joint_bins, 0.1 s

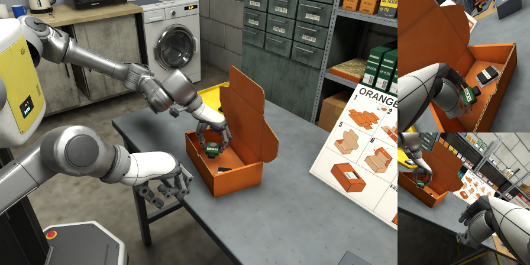R joints -7 80 12 139 63 -57 32, 505 -395 202, 19 6 -98, 93 31 20, 26, tips 15 30 134, 25 71 136, 7 72 135, -11 44 72. L joints 55 21 -58 102 27 -86 61, 652 -42 60, 0 1 -100, -96 27 1, 38, tips 14 -23 134, 26 -77 135, 7 -77 135, -11 -46 60. Torso joints 673. Base. Camera 522 -872 667, 8 83 -55, 99 -12 -3

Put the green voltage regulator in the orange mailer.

128 128 128 128 128 128 128 63 128 128 128 128 128 128 128 128 128 128 128 128 126 127 126 126 126 131 128 58 128 128 128 128 128 128 128 128 128 128 128 128 128 128 128 128
